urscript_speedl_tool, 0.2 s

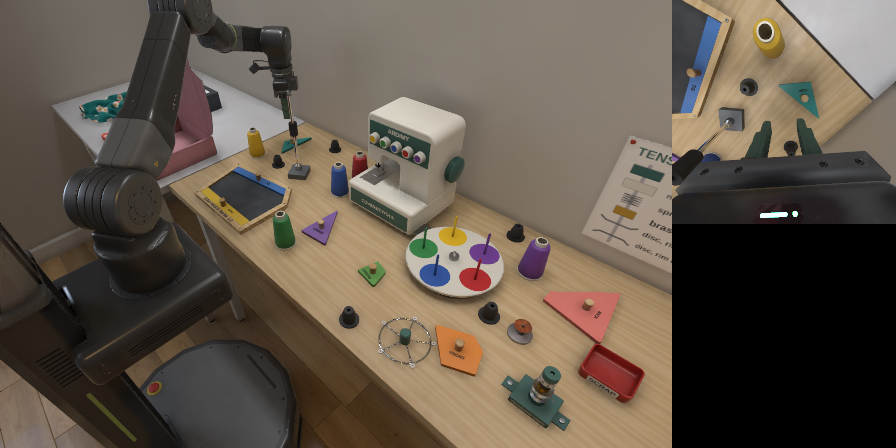R -190 556 1211, 0 100 0, 4 0 100, 36. Base. Camera 709, -3 66 75, 100 5 0

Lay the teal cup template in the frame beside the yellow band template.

speedl(in_tool([0.008, 0.057, 0.042, 0.00, 0.00, 0.26]), a=5)
rq_move(172)
set_base([0.000, 0.000, 0.00])
